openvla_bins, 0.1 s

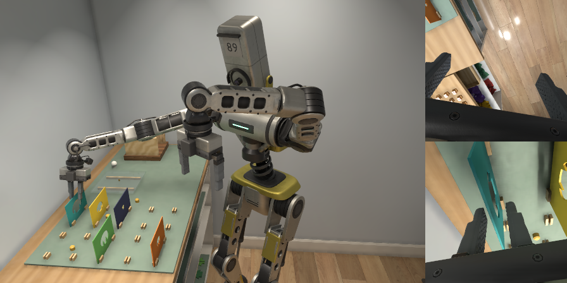R -563 226 1389, -4 98 17, 99 6 -11, 26. L -28 89 849, 4 91 41, 72 26 -65, 110. Base. Camera 860, -4 -91 -41

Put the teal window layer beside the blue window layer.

128 128 128 128 128 128 1 128 128 128 128 128 128 255 128 128 128
